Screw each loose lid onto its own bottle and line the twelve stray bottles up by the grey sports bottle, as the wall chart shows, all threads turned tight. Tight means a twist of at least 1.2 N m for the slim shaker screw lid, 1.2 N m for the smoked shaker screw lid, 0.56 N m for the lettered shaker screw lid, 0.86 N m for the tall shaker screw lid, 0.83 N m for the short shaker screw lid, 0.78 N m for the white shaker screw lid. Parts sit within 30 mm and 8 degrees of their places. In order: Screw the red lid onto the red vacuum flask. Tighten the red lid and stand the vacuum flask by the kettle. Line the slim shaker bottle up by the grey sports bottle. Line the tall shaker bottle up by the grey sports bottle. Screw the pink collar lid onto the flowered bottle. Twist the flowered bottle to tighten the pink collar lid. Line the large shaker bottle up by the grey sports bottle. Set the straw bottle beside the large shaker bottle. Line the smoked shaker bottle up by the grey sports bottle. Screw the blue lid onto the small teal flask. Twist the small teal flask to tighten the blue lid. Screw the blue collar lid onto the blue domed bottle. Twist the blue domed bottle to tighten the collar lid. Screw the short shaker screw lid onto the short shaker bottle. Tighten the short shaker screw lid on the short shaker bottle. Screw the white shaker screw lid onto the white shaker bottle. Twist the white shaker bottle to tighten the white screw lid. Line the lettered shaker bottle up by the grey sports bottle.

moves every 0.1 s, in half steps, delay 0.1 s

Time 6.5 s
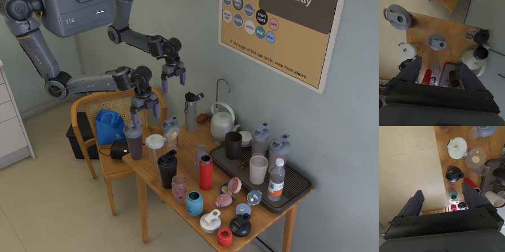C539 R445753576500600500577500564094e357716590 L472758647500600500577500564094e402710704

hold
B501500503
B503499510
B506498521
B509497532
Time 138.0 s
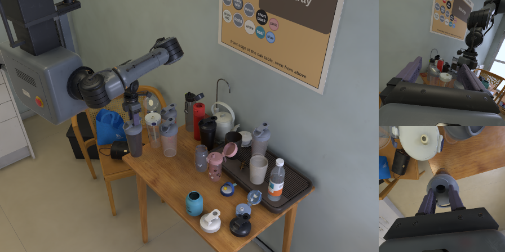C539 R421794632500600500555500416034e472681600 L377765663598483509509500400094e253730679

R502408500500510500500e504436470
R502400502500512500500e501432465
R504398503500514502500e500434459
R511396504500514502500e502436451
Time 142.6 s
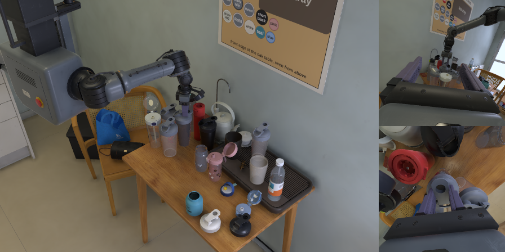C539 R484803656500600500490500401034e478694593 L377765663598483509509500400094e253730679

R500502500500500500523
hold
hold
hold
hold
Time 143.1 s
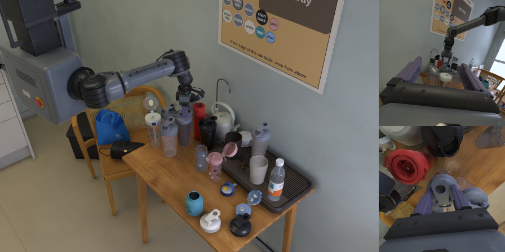C539 R484803656500600500490500401057e478694593 L377765663598483509509500400094e253730679

hold
hold
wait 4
R500490500
R500480500
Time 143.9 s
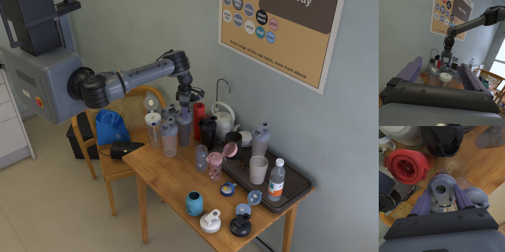C539 R484803656500600500490500401057e478694593 L377765663598483509509500400094e253730679

R500466500
R500460498500504500500
R502462490500512500500
R502472482500522500500
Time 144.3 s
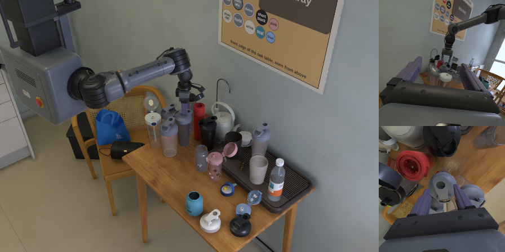C539 R484795656500600500487500401057e480689590 L377765663598483509509500400094e253730679

R504484478500528500500e511488478
R504492478500532500500
R504498478500532500500
R504500478500530500500
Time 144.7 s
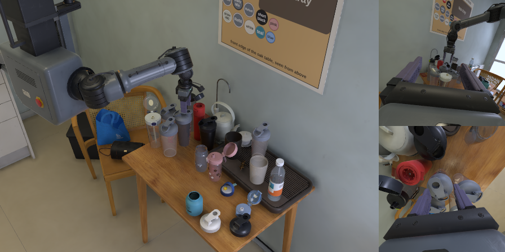C539 R485792652500600500469500405057e482688586 L377765663598483509509500400094e253730679

R504502480498526500500
R503502484500520500500
R500500490500510500500
hold
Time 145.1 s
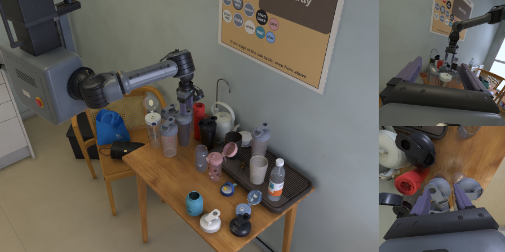C539 R486792647500600500450500413057e484689581 L377765663598483509509500400094e253730679

hold
hold
B501500499
B505501493
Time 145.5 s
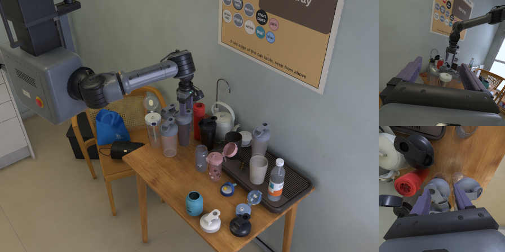C539 R486792647500600500450500413057e484689581 L378765663598483509509500400094e254730679

B511502483
B519502470
B527503458
B534504448
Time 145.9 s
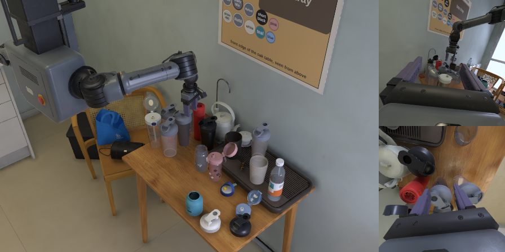C539 R495792642500600500443500418057e488689577 L389765667599483501501500400094e267730694

B540504440
B544504433
B547504428
B548503425
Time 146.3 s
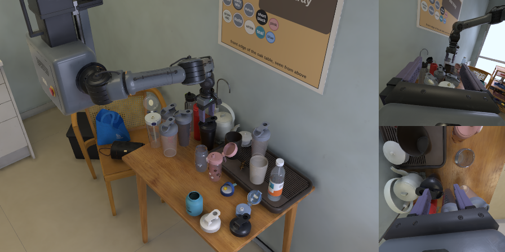C539 R514792630500600500429500429057e494689568 L413765673597483483483500401094e292730716

B548503426
B546504428
B544504431
B540504438
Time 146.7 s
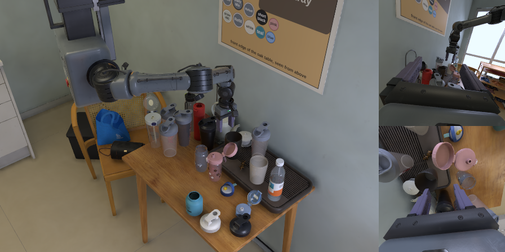C539 R536792606500600500414500449057e502689549 L450765674590483460459500409094e349730748

B535503446
B528503456
B521503467
B512504479
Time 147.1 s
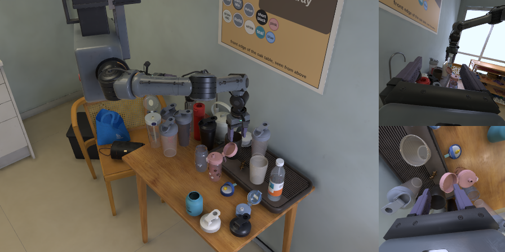C539 R545792591500600500408500461057e504689541 L468765670584483448447500415094e376730756

B505503491
hold
hold
hold
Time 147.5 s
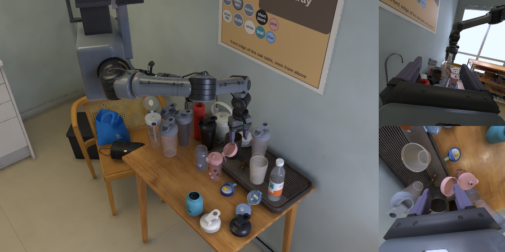C539 R546792589500600500407500463057e504689539 L471765670582483446445500416094e384730759

hold
hold
R494504491500506500529
R486510477500514500500
R476522456500530500500
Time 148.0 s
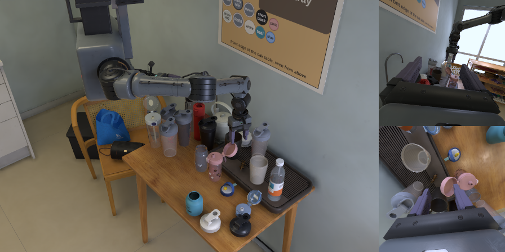C539 R545793588500600500406500466057e503689536 L471765670582483446445500416094e384730759

R467534440500550500500
R463552431500570500500
R463566431500584500500e475544442
R468582445502592500500e480552459
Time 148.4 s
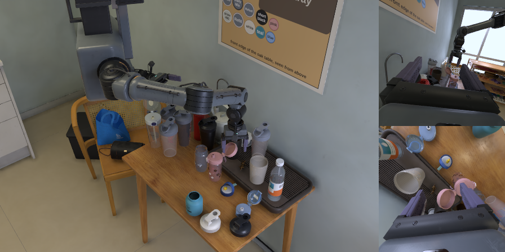C539 R538802574500600499400500509086e498697523 L471765669582483446445500416094e384730759

R477592461502590500500e486558479
R486592477500578500500
R494582491500560500500
R498560498500538500500
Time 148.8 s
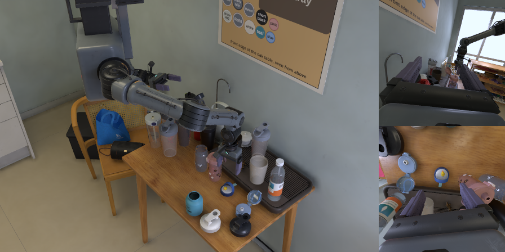C539 R534821567500600500425500566086e496710521 L471765669582483446445500416094e384730759

R500536500500520500500
R502514500500508498500
hold
R500500500500500500500
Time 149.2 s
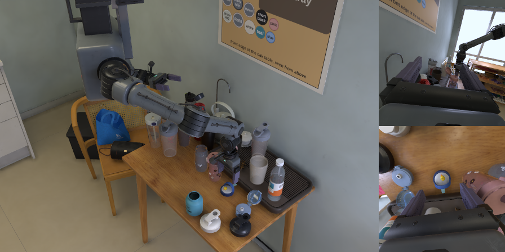C539 R534828567500600500435500576086e496713522 L471765669582483446445500416094e384730759

hold
hold
hold
R500510500
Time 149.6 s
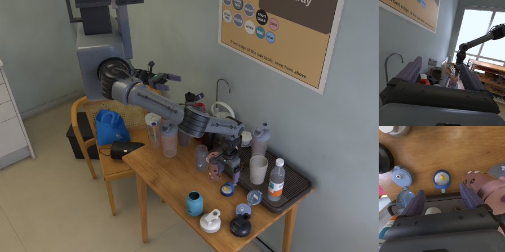C539 R534829567500600500435500576086e496713523 L471765669582483446445500416094e384730759

R500524500
R498544502
R498562502500502500500
R500570502e502540531
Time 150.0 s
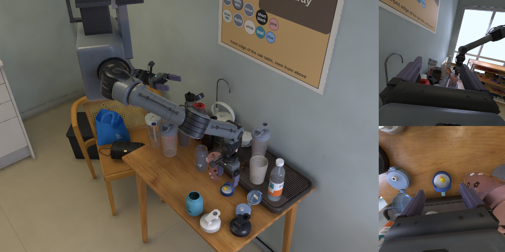C539 R534838567500600500436500577086e496719526 L471765669582483446445500416094e384730759

R500566500e502536531
R502552500
R500540500
R500530500
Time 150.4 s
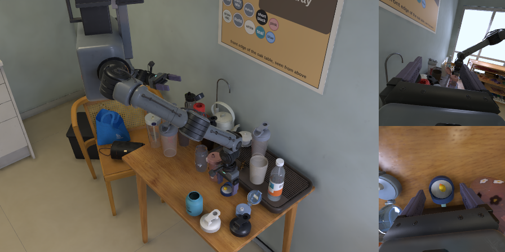C539 R534850567500600500436500577086e496726532 L471765669582483446445500416094e384730759

R500520500
R500510500
hold
hold
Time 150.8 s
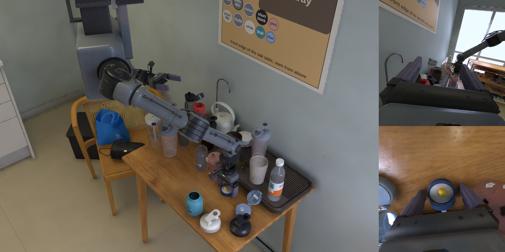C539 R534853567500600500436500577086e496728534 L471765669582483446445500416094e384730759

hold
R500500500500500500460
R500500500500500500460
R500500500500500500460
hold
R500500500500500500460
R500500500500500500490
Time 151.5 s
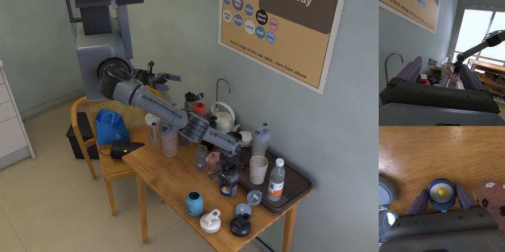C539 R534853567500600500436500577066e496728534 L471765669582483446445500416094e384730759

R500500500500500500490
R500500500500500500490
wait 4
R500488500
R500474500
R502456498
